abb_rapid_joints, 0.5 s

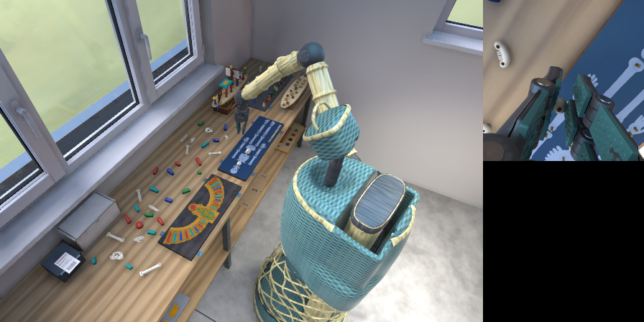R joints 139 19 6 102 -28 -40 73, 752 -313 79, 1 1 -100, -85 -52 -1, 16. Torso joints 522. Base. Camera -178 785 1348, 44 -52 -73, -76 -65 1
MoveAbsJ [139.5,18.8,6.3,102.3,-28.4,-39.9,73.1], vmax, fine, tool0;
g_MoveTo 15.6;
Set_torso [522.5];
Set_base [0.0,0.0,0.0];

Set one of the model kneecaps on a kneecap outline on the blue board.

MoveAbsJ [143.0,22.5,-2.4,104.5,-26.7,-38.5,78.3], vmax, fine, tool0;
g_MoveTo 11.9;
Set_base [0.1,0.0,0.0];
